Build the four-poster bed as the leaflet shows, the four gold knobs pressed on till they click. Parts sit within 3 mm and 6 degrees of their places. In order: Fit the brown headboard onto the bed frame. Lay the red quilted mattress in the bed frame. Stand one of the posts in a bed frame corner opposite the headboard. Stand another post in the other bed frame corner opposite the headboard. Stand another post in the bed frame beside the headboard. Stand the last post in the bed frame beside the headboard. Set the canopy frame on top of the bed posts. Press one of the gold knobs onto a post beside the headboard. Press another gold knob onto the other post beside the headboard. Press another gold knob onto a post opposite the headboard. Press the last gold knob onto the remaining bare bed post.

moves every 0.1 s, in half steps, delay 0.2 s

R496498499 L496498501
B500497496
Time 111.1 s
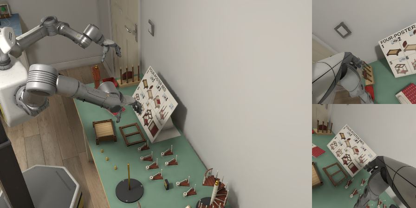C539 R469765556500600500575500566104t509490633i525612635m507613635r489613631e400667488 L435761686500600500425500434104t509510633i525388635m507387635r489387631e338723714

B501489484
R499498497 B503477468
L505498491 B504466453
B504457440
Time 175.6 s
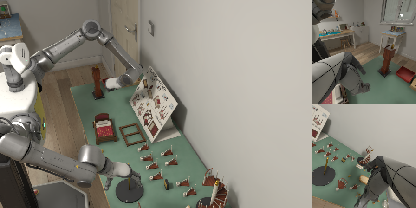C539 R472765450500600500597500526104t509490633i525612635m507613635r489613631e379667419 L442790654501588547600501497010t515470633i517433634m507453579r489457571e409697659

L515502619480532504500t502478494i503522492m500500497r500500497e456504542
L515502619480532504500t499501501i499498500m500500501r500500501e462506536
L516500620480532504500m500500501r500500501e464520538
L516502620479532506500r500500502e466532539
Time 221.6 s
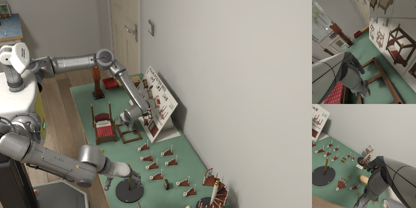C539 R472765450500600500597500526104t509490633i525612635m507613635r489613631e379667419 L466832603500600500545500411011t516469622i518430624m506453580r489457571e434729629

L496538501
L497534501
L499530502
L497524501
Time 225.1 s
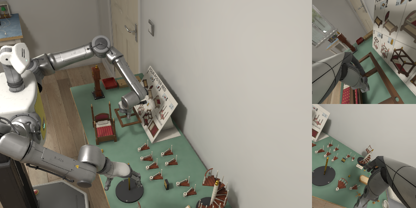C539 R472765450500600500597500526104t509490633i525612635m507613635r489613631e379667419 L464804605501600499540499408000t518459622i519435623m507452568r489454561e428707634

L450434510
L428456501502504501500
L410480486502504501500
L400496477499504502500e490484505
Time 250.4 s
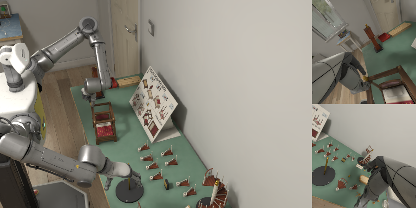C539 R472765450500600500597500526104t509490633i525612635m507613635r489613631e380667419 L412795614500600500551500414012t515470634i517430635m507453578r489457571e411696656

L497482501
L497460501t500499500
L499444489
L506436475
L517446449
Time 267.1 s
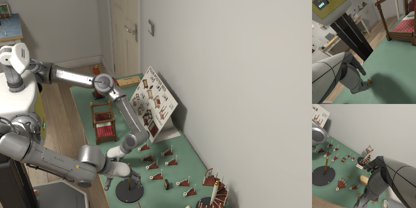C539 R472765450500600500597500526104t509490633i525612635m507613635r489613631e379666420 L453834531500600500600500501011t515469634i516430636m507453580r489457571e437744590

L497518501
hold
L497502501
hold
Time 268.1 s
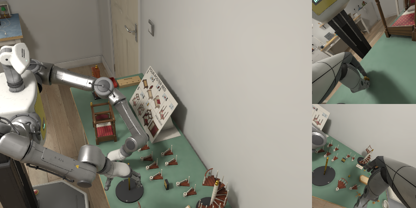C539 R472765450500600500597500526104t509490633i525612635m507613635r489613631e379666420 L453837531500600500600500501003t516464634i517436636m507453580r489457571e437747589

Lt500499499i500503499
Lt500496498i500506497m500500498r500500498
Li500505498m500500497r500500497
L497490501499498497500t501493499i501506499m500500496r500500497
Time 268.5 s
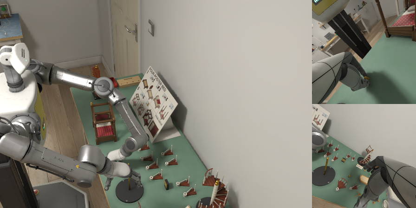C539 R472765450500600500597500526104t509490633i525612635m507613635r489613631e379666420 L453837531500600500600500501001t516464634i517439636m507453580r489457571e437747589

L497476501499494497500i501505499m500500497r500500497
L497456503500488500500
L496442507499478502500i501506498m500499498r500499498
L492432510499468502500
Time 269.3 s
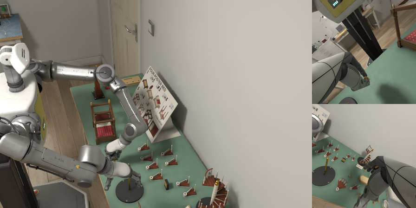C539 R472765450500600500597500526104t509490633i525612635m507613635r489613631e379667419 L452818534501600500596499530001t516463635i517439636m507452574r489456566e438732604

L479434537497464501500
L476436540499462502500
L473440543499462502500
L471446549499464502500
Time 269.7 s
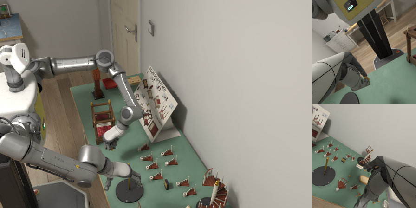C539 R472765450500600500597500526104t509490633i525612635m507613635r489613631e379667419 L448805541501600500584499554001t516463635i517439636m507452574r489456566e435721621

L468450550499464502500
L465454554499464502500
L462460555499464502500
L459468558499464502500
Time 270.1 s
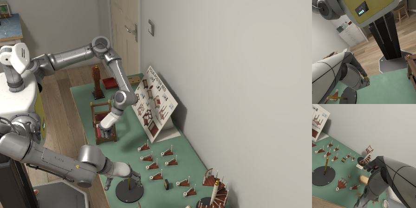C539 R472765450500600500597500526104t509490633i525612635m507613635r489613631e379667419 L441794551501600500567500574001t516463635i517439636m507452574r489456566e427711639

L456476561500462500500
L454486560500462500500
L452492562499464502500
L452498560499466502500
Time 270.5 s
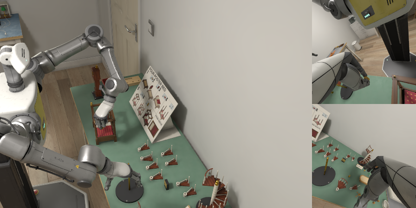C539 R472765450500600500597500526104t509490633i525612635m507613635r489613631e379667419 L433789563501600500544500590001t516463635i517439636m507452574r489456566e415704655

L455500557500468500500
L461502546500472500500
L473502531500480500500
L483502518499490502500
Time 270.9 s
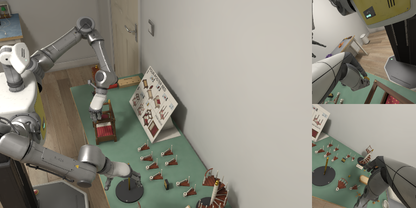C539 R472765451500600500597500526104t509490633i525612635m507613635r489613631e380667419 L424789575501600500522500598001t516463635i517439636m507452574r489456566e401700668

L493502508499496502500
L497500503
hold
L497498501
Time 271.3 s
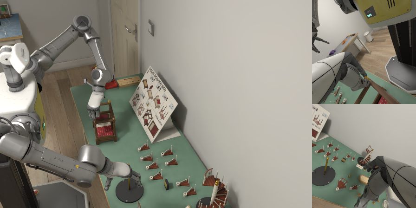C539 R472765450500600500597500526104t509490633i525612635m507613635r489613631e380667419 L422790577500600499517501599001t516463635i517439636m507452574r489456566e398700670

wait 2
L498502499498500499500
L500506500
L499508502498500499500
L497510501
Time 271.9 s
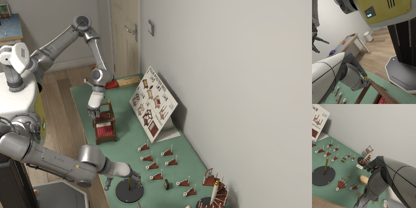C539 R472765450500600500597500526104t509490633i525612635m507613635r489613631e380667419 L422790577500600499517501599001t516463635i517439636m507452574r489456566e398700670

L497510501
L497510501
L497506501
hold
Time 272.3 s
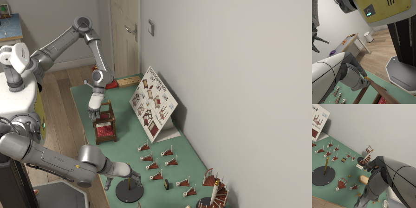C539 R472765450500600500597500526104t509490633i525612635m507613635r489613631e380667419 L422792577500600498517502599001t516463635i517439636m507452574r489456566e399702671

L497500501
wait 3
L497502501t501488496i502511496
L497508501t502480492i503520492m500500498r500499499
L497512501t503473489i505526488m500500497r500499497
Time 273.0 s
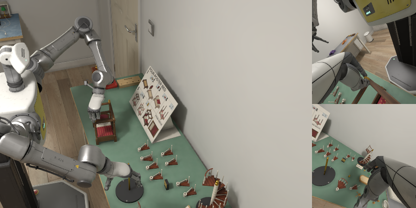C539 R472765450500600500597500526104t509490633i525612635m507613635r489613631e380667419 L422793577500600498517502599001t516462635i518439636m507452574r489456566e399702670

L497514501t503474489m500500497
L497520501t503474489i505526488m500500497r500499497
L497524501t502475490m500500497r500499497
L499522504t503475490m500500497
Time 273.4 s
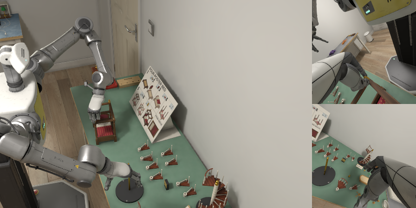C539 R472765450500600500597500526104t509490633i525612635m507613635r489613631e380667419 L422795577500600498517502599000t517461634i517439636m507452572r489455563e400704670

L499516504t503476490m500499498
L499506504t503476491i505527488
L499496504t503476491
L497494503t503476491
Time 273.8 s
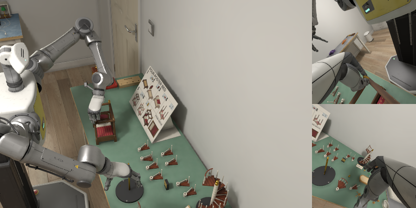C539 R472765450500600500597500526104t509490633i525612635m507613635r489613631e380667419 L422795577501600498517502599000t517460633i517439636m507451568r489454561e400704670

Lt503475490
Lt503475490
Lt503475490
Lt503476491i505525489m500500499
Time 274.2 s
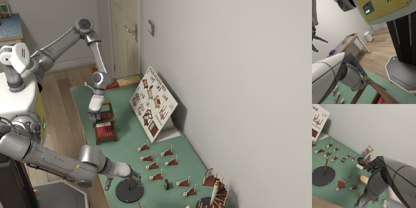C539 R472765450500600500597500526104t509490633i525612635m507613635r489613631e380667419 L422795577500600498517502599000t517461634i517439636m507451568r489454561e400703670

L499496502t502482493i504520492
L497494501t501486495i503516494
L497494501t501488496i502514495
Lt501490497i500512496
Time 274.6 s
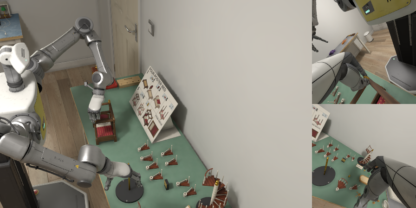C539 R472765450500600500597500526104t509490633i525612635m507613635r489613631e380667419 L423794577500600498517502599000t517461634i519439636m507451567r489454561e400703670

L497496501t501491497i501511496
Lt501491498i501510497
Lt501492498i501509497m500500501
hold
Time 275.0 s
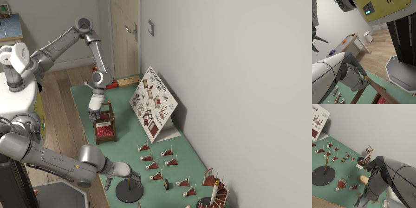C539 R472765450500600500597500526104t509490633i525612635m507613635r489613631e380667419 L422794577500600498517502599001t517462634i518439636m507451567r489454561e399703670

L498500499t501492498i501508498m500501502r500500501
L498504499
L497508501t501494498i500507498
L497508501t500498499i500503499
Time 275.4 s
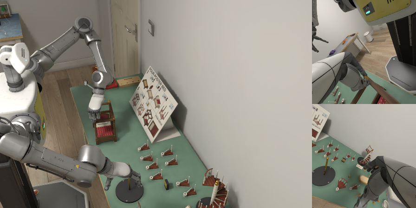C539 R472765450500600500597500526104t509490633i525612635m507613635r489613631e380667419 L422794577500600498517502599001t516462634i518438636m507452569r489454561e400703670

Lt500501500i501500500m500499499r500500499
Li501499500
Lt500501500
Lt500501500i500499500
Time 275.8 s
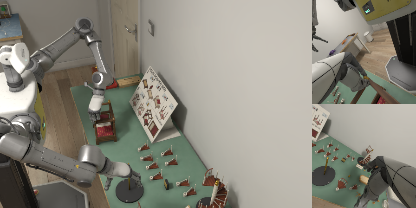C539 R472765450500600500597500526104t509490633i525612635m507613635r489613631e380667419 L422795577500600498517502599003t516463634i518437637m507451568r489454561e400704670

Lt499503500i499498500
Lt499507500i499492499m500500502r500501502
Lt499509500i499492499m500501505r500501505
Lt499509500i499495499m500502508r500503507
Lt499507500m499501504r500502507
Lt499502500m499500502r500501505
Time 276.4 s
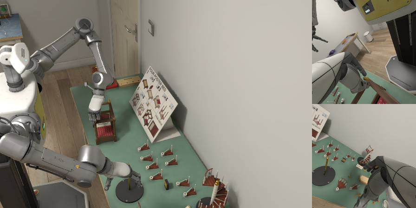C539 R472765450500600500597500526104t509490633i525612635m507613635r489613631e380667419 L422795577500600498517502599012t515469634i517430636m507452572r489455564e400704670

Lt501497500m500500502r500500503
Lt501495500r500500502
Lm500500502
Lm500500502
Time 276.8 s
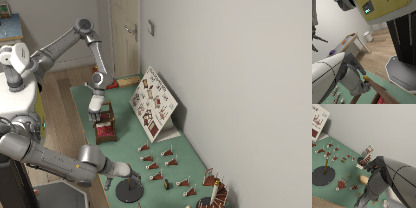C539 R472765450500600500597500526104t509490633i525612635m507613635r489613631e380667419 L422795577500600498517502599014t515472634i517430635m507453576r489457570e400704670

Lm500500502
Lm500500502
Ri499500500m500496500 Lm500500502
Ri497500500m499475496r499483501
Ri494500500m499446477r499454491
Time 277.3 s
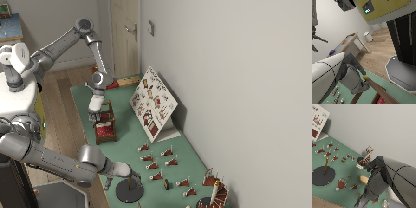C539 R472765450500600500597500526104t509490633i525612635m507612635r489613631e380667419 L422795577500600498517502599011t515469634i517430635m507453579r489457571e400704670

Ri493500499m500443458r500434460
Rm501464454r501450443
Rm501487471r502478452
Rm501497489
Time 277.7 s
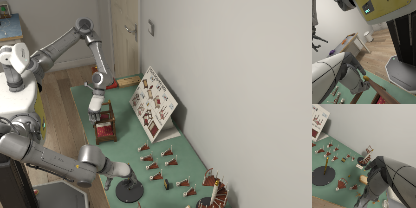C539 R472765450500600500597500526075t509490633i517612634m506550596r488546595e380667419 L422795577500600498517502599011t515469634i517430635m507453580r489457571e400704670

Rm500499494r500500493
hold
R500498500501500498500
R509494499506502496500
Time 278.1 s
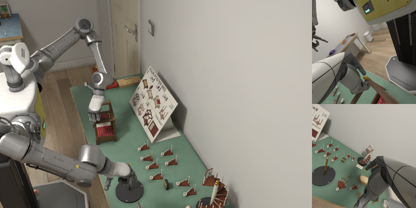C539 R472765450500600500597500526074t509490633i517612634m507547582r489543572e380667419 L422795577500600498517502599011t515469634i517430635m507453580r489457571e400704670

R523492493512504489500
R541490486517508482500e505540461
R556492477522510478500e510554453
R571498471525514477500
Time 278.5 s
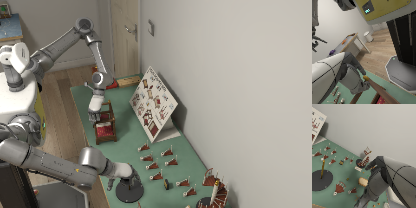C539 R478763449507599508597492523074t509490633i517612634m506547581r489543572e379672414 L422795577500600498517502599011t515469634i517430635m507453580r489457571e400704670

R582512464524518474500
R591530463521522475500
R595552469518524483500e559610450
R593576481513522492500e575612464
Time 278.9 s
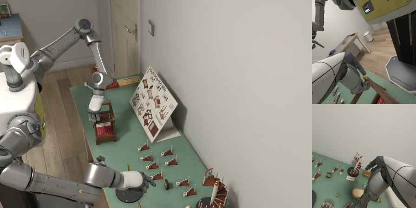C539 R495766443525594522596473508074t509490633i517612634m506547581r489543572e384690402 L422795577500600498517502599011t515469634i517430635m507453580r489457571e400704670

R585600497503520503500
R580610519495516509500e606598500
R566618537488510517500e614580520
R553606556482502521500
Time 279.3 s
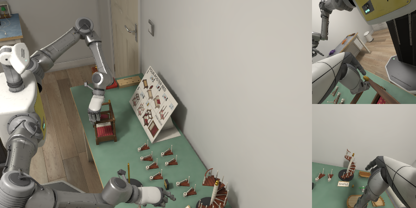C539 R514785441527593524596474494074t509490633i517612634m506547581r489543572e402711397 L423795577500600498517502599011t515469634i517430635m507453580r489457571e400704670

R536598561476498526500
R522582558475494525500e597532550
R512564553476492521500e583520549
R505544542480492516500e567508546
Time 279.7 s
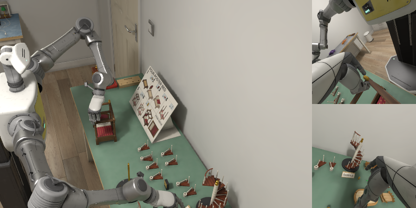C539 R523807452510599512600491498074t509490633i517612634m506547581r489543572e423721405 L423795577500600498517502599011t515469634i517430635m507453580r489457571e400704670

R501528528485494512500e547504535
R501510517491496508500
R498502506
hold
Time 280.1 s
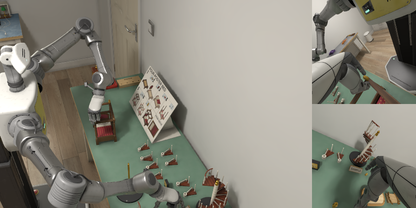C539 R523814458500600501600500503074t509490633i517612634m506547581r489543572e432721412 L423795577500600498517502599011t515469634i517430635m507453580r489457571e400703670

R497498501498500499500
hold
R499496502t500503501i499495502 L497498503
R507494492t501506501i499490502 L497480503
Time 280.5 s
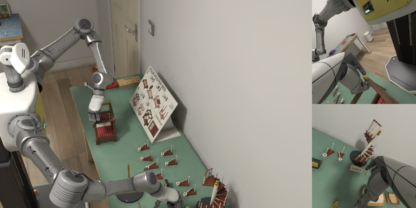C539 R523814458499600500600501503074t509490633i517612634m506547581r489543572e433722412 L422795577500600498517502599011t515469634i517430635m507453580r489457571e400704670

R520492479t502509500i500487501 L497458503
R538490462t502511500i500488500 L492442518
R553488450501502498500t501510500i500491500 L482436540500502500500
R564492450t502510500i500491500 L474442571500504500500
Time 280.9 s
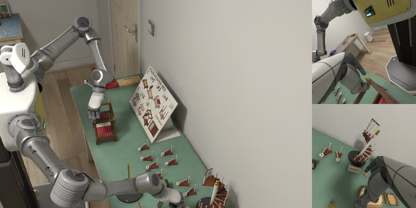C539 R528813454499600500600501503057t510500634i516598636m506547581r489543572e434721413 L422788578500600498517502599011t515469634i517430635m507453580r489457571e396699672

R569502454t502510500i500490500 L467452592500506500500
R569520471498502499500t502510500i500490500 L467468605
R566538486t502510500i500490500 L468480612501504503500e395504542
R559552501t502510500i500490500 L470488614503504503500
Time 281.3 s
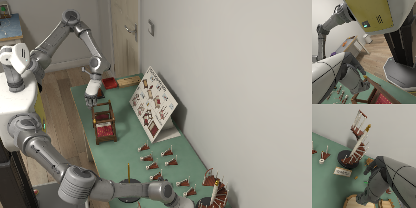C539 R542814444499600501600501502039t512512634i516587636m506547581r489543572e441724419 L416778595501600498520502598011t515469634i517430635m507453580r489457571e374698683

R550554508499502497500t501509500i500489499 L472492613504506501500
R534548512t501507500i500494499e538542549 L474498614
R520532509t501507500i500494500 L474500614501504503500
R511516506t501508500 L473502611501504503500
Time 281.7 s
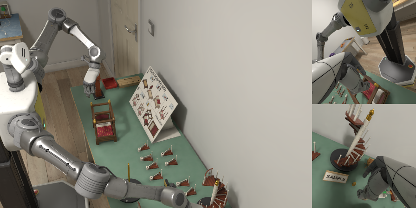C539 R553825445499600500600501501022t514523634i516575635m507547581r489543572e450733430 L411776619501600498523501597011t515469634i517430635m507453580r489457571e353700689

Rt501503500i500496500 L475502605504504501500
R500500500t501503500i500497500 L481502582504504501500
R498500499i500496499m500500499 L487502557
Rt501511498i502488497m500500497r500501498 L494502532
